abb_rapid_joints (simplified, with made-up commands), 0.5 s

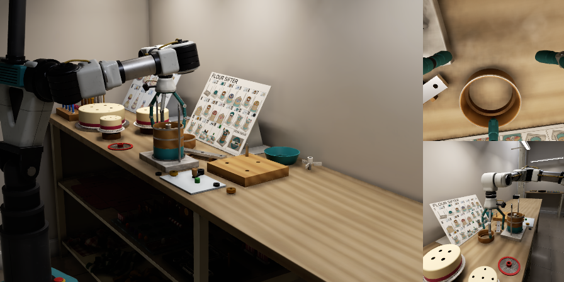R joints 109 31 -101 101 98 -83 36, 629 -87 88, 0 0 -100, 85 52 0, 125, tips 0 -68 199, 60 34 199, -60 34 200. Torso joints 248. Base. Camera -1084 -1694 674, 75 60 -26, 63 -78 0
MoveAbsJ [109.2,31.2,-101.3,100.7,98.3,-83.1,36.5], v10, fine, tool0;
g_MoveTo 124.5;
Set_thumb [0.0,-68.5,199.5];
Set_index [59.6,34.3,199.4];
Set_middle [-59.6,34.3,199.9];
Set_torso [248.3];
Set_base [0.0,0.0,0.0];

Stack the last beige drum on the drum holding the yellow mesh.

MoveAbsJ [105.8,30.1,-102.0,90.3,96.6,-82.2,27.5], v150, fine, tool0;
g_MoveTo 124.7;
Set_thumb [0.0,-68.7,199.5];
Set_index [59.5,34.3,199.9];
Set_middle [-59.9,34.6,199.8];
